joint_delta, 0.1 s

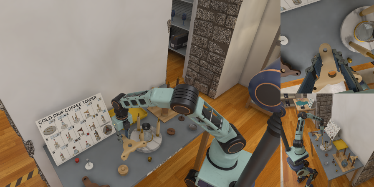R joints -44 39 -40 93 28 58 15, 536 143 929, -1 -1 -100, -33 -94 1, 33. Torso joints 331. Base. Camera 62 721 1846, 42 -66 -62, -85 -53 -1

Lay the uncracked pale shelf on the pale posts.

R504471488511483515491490 B500500500
